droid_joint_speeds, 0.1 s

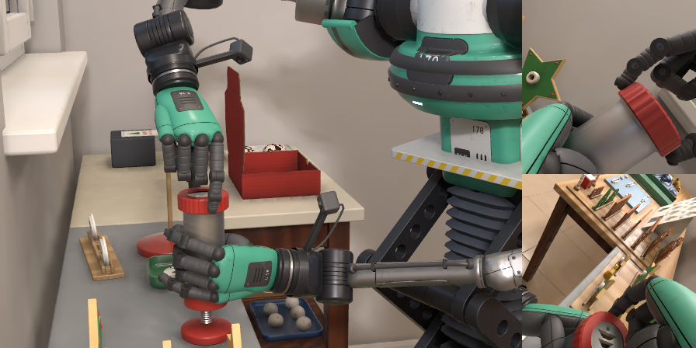R joints 111 41 -111 101 116 -43 -29, 486 -35 191, -1 0 -100, 22 97 -1, 39, tips 14 10 124, 15 83 125, 6 44 64, -10 41 57, -21 40 52. L joints 25 19 -63 88 85 44 31, 513 -71 128, 53 -82 19, -82 -56 -10, 5, tips 22 -26 126, 24 -56 122, 6 -37 103, -10 -35 100, -28 -75 110. Torso joints 240. Camera 967 813 453, -54 -81 -24, -83 56 -1

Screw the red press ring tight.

[0.74, -0.18, -0.84, 0.48, -1.23, 0.68, 2.49, 0.76, 0.005, 0.067, -0.001, -0.001, -0.067, -0.011, 0.000, 0.000, 0.011, -0.010, 0.017, 0.006, -0.003, 0.009, 0.000, 0.00, -0.01, -0.01, -0.02, -0.01, 0.00, 0.01, 1.00, 0.000, 0.000, 0.000, 0.000, 0.000, 0.000, 0.000, 0.000, 0.000, 0.000, 0.000, 0.000, 0.000, 0.000, 0.000, 0.004]
